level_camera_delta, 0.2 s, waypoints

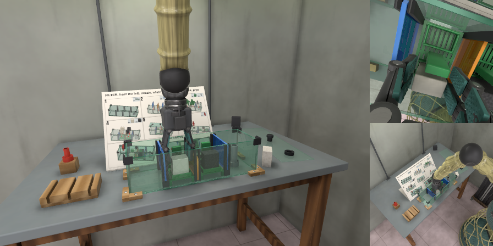R -30 254 555, 0 100 -1, 96 0 28, 56. Base. Camera 341, -1 27 96, 100 3 0

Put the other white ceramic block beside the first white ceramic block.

R500470500501500500500 B500500500
